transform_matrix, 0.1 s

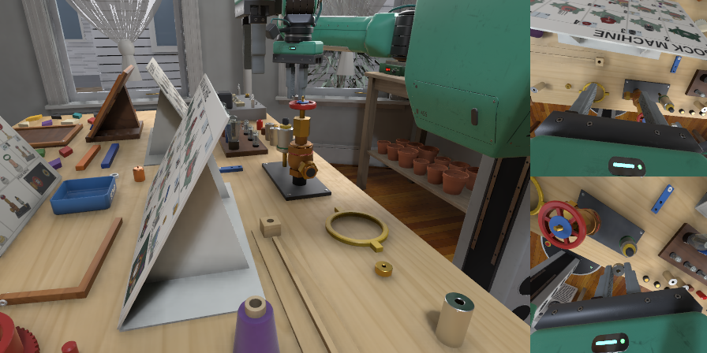R 367 -228 206, 0 0 -100, 70 -72 0, 19. L 507 -16 296, 1 1 -100, 0 -100 -1, 74. Base. Camera 607 578 344, -18 -90 -40, -98 20 0
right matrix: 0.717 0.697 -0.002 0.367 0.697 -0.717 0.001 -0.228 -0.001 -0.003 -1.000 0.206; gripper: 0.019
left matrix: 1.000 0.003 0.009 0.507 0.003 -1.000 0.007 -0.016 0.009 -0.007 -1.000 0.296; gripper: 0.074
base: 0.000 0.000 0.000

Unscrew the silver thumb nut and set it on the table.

right matrix: 0.758 0.652 -0.007 0.359 0.652 -0.758 -0.005 -0.275 -0.008 -0.001 -1.000 0.170; gripper: 0.001
left matrix: 1.000 0.002 0.003 0.461 0.002 -1.000 0.003 -0.057 0.003 -0.003 -1.000 0.287
base: 0.000 0.000 -0.001
